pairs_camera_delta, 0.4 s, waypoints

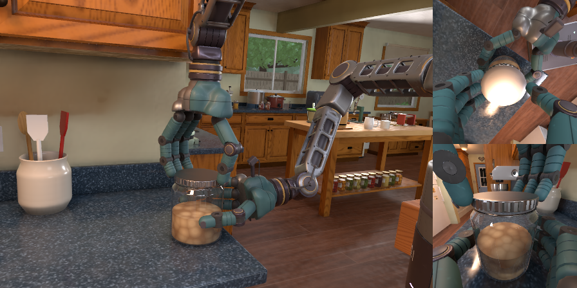R -52 176 914, -91 13 -38, -40 -20 89, 129, tips 0 -82 232, 37 75 234, 0 75 234, -37 76 234. L -43 68 891, -6 98 19, 83 15 -53, 118, tips 0 71 232, 37 -67 235, 0 -76 234, -37 -68 234. Camera 426, 6 -98 -19

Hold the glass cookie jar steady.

R: position x=+2 y=+2 z=+1 rotation rx=+0.1 ry=-0.2 rz=-0.2 grip=-15 thumb thumb_x=+0 thumb_y=+22 thumb_z=+0 index index_x=+0 index_y=-12 index_z=+0 middle middle_x=+0 middle_y=-12 middle_z=+0 ring ring_x=+0 ring_y=-12 ring_z=+0 | L: position x=-1 y=+4 z=+1 rotation rx=-3.0 ry=+48.5 rz=+9.6 grip=-15 thumb thumb_x=+0 thumb_y=-19 thumb_z=-1 index index_x=+0 index_y=+7 index_z=+0 middle middle_x=+0 middle_y=+20 middle_z=-1 ring ring_x=+0 ring_y=+7 ring_z=-1
